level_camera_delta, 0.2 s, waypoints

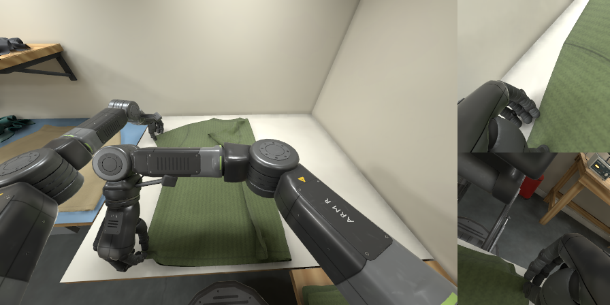R -201 422 97, 5 100 -3, -9 -3 -100, 0, tips 16 41 123, 20 56 125, 5 56 125, -12 51 122, -28 53 110. L -340 458 592, -5 100 5, -12 4 -99, 37, tips 14 -21 124, 21 -73 125, 4 -73 126, -13 -74 121, -28 -76 109. Base. Head -3 35. Camera 474, 1 70 72, 100 -1 0

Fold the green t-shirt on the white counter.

R499501501500500500499t501508497i500493498m500497499r500501500l500500500 L499509499500500500501t502501500i500500500m500500500r500500500l500500500 B500500500 E500500
